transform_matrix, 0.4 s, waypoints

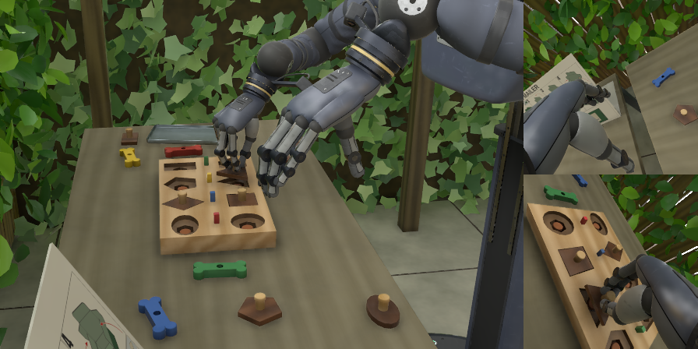R 478 -196 74, 5 0 -100, 93 35 5, 6, tips 15 36 124, 24 56 125, 6 59 125, -10 43 56, -22 41 51. L 581 310 271, 0 0 -100, -100 9 0, 96, tips 15 12 123, 21 -106 124, 4 -106 125, -13 -107 122, -28 -104 102. Base. Camera 933 959 594, -37 -84 -40, -92 40 1
right matrix: -0.352 0.934 0.054 0.478 0.936 0.353 -0.005 -0.196 -0.024 0.049 -0.999 0.074; gripper: 0.006; thumb: 0.015 0.036 0.124; index: 0.024 0.056 0.125; middle: 0.006 0.059 0.125; ring: -0.010 0.043 0.056; little: -0.022 0.041 0.051
left matrix: -0.089 -0.996 -0.002 0.581 -0.996 0.089 -0.001 0.310 0.001 0.002 -1.000 0.271; gripper: 0.096; thumb: 0.015 0.012 0.123; index: 0.021 -0.106 0.124; middle: 0.004 -0.106 0.125; ring: -0.013 -0.107 0.122; little: -0.028 -0.104 0.102
base: 0.000 0.000 0.000

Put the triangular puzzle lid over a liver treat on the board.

right matrix: -0.382 0.923 0.056 0.477 0.924 0.382 0.004 -0.196 -0.018 0.053 -0.998 0.060; gripper: 0.000; thumb: 0.015 0.045 0.121; index: 0.023 0.051 0.124; middle: 0.005 0.054 0.123; little: -0.021 0.041 0.051
left matrix: -0.089 -0.996 -0.002 0.580 -0.996 0.089 -0.001 0.310 0.001 0.002 -1.000 0.271
